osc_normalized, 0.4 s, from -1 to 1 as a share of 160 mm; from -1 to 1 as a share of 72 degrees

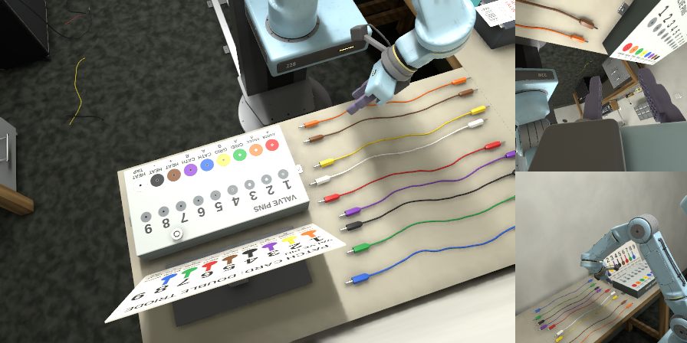R 500 -19 183, -12 -55 -83, 73 -61 30, 44. Camera 871 -313 780, -42 7 -91, 30 95 -7

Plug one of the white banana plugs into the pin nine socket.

[0.299, -0.260, -0.347, -0.209, 0.223, 0.314, 0.34]
